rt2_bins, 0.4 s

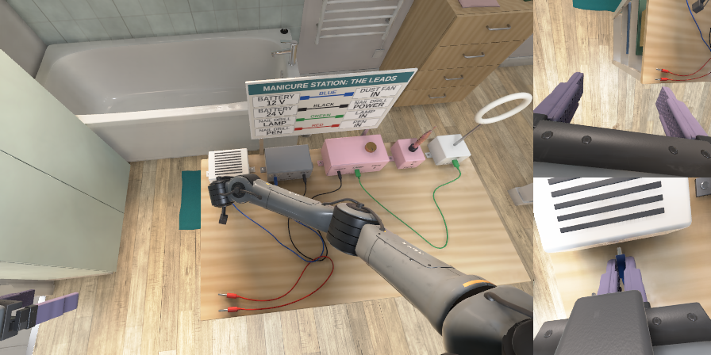R 564 0 891, 39 -10 -92, -23 -97 0, 11. L 328 376 1215, 16 -27 -95, -37 -91 20, 94. Base. Head -19 66. Camera 216 -20 1726, 38 -13 -91, -33 -94 0

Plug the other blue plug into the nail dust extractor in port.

0 134 126 128 128 128 128 255 128 128 128 128 128 128 0 128 128 128 128 128
